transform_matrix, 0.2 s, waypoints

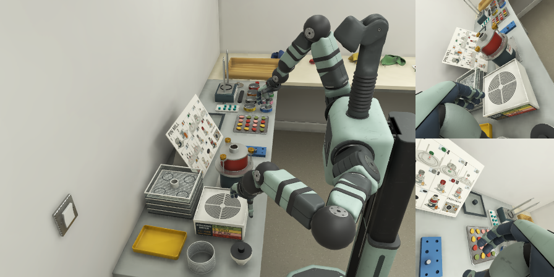R 374 -440 327, -1 0 -100, 65 -76 -1, 35, tips 13 16 104, 20 63 105, 5 63 105, -8 34 56. L 386 201 294, 0 0 -100, -50 87 0, 81, tips 13 11 103, 18 -89 104, 3 -90 105, -11 -90 102. Base. Camera 290 1048 1118, 20 -81 -55, -98 -20 -5
right matrix: 0.763 0.646 -0.011 0.374 0.646 -0.763 0.004 -0.440 -0.006 -0.011 -1.000 0.327; gripper: 0.035; thumb: 0.013 0.016 0.104; index: 0.020 0.063 0.105; middle: 0.005 0.063 0.105; ring: -0.008 0.034 0.056
left matrix: -0.868 -0.496 0.001 0.386 -0.496 0.868 0.001 0.201 -0.002 0.001 -1.000 0.294; gripper: 0.081; thumb: 0.013 0.011 0.103; index: 0.018 -0.089 0.104; middle: 0.003 -0.090 0.105; ring: -0.011 -0.090 0.102
base: 0.000 0.000 0.000

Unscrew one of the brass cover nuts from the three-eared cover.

right matrix: 0.794 0.606 -0.051 0.381 0.607 -0.794 0.016 -0.432 -0.031 -0.043 -0.999 0.319
left matrix: -0.868 -0.496 0.001 0.386 -0.496 0.868 0.002 0.201 -0.002 0.001 -1.000 0.294; thumb: 0.013 0.010 0.103; index: 0.018 -0.090 0.104
